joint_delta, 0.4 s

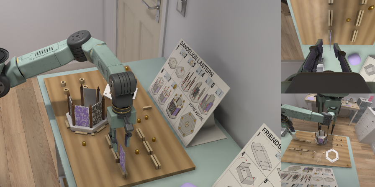R joints 23 111 86 82 69 96 1, 450 -512 166, 0 0 -100, 95 -30 0, 33. Torso joints 607. Base. Camera -122 -1272 1054, 53 62 -58, 78 -62 5

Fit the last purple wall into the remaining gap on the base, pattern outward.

R493475520516521473500482
